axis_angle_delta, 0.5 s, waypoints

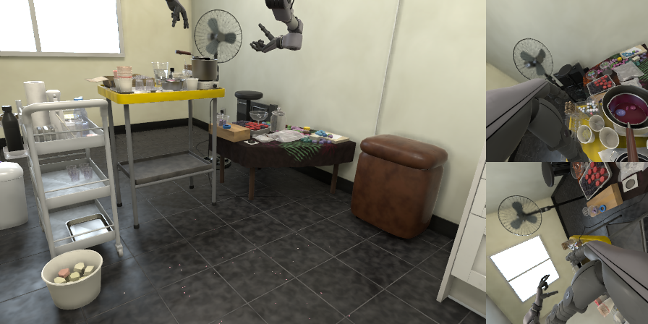R 444 3 1054, -10 86 51, 44 49 -75, 96, tips 15 -12 123, 26 105 124, 5 106 125, -11 40 66, -27 38 60. L 401 451 1091, 0 0 -100, -100 0 0, 96, tips 15 12 123, 26 -105 124, 5 -106 125, -11 -40 67, -27 -38 60. Base. Camera -1211 -702 1009, 85 39 -34, 43 -90 4

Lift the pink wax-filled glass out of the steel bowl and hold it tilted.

right position: -0.3 -0.2 -0.4; rotation: 0.01 0.91 0.41 1.2; thumb: 0.0 0.0 0.0; index: 0.0 0.0 0.0; ring: 0.0 -0.1 0.1; little: 0.0 0.0 0.1
left position: 0.0 0.0 -0.3; thumb: 0.0 0.0 0.0; ring: 0.0 0.0 0.0; little: 0.0 0.0 0.1
base: 0.0 0.0 0.0
